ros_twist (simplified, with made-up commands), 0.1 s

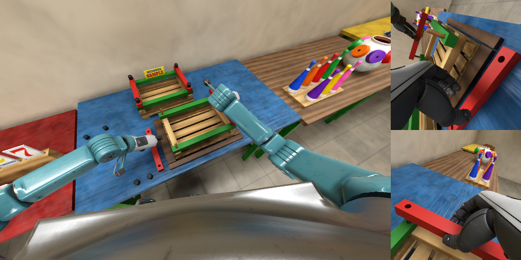R 535 -197 143, 42 15 -89, 31 -95 -1, 21, tips 16 28 124, 21 64 125, 4 65 125. L 403 162 59, 37 12 -92, -31 95 0, 40, tips 15 -20 124, 21 -75 125, 4 -74 125. Base. Camera 117 -9 609, 53 -7 -85, -13 -99 0

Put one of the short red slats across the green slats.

right_twist: {linear: {x: 0.009, y: -0.013, z: -0.070}, angular: {x: -0.09, y: 0.01, z: 0.00}}
right_gripper: {position: 0.007}
right_thumb: {thumb_x: 0.000, thumb_y: 0.000, thumb_z: 0.000}
right_index: {index_x: 0.000, index_y: 0.000, index_z: 0.000}
right_middle: {middle_x: 0.000, middle_y: 0.000, middle_z: 0.000}
left_twist: {linear: {x: 0.000, y: 0.000, z: -0.110}, angular: {x: 0.00, y: 0.00, z: 0.00}}
left_gripper: {position: 0.033}
left_thumb: {thumb_x: 0.010, thumb_y: -0.060, thumb_z: -0.010}
left_index: {index_x: 0.000, index_y: 0.030, index_z: -0.010}
left_middle: {middle_x: 0.000, middle_y: 0.020, middle_z: -0.010}
cmd_vel: {linear: {x: 0.000, y: 0.000}, angular: {z: 0.00}}
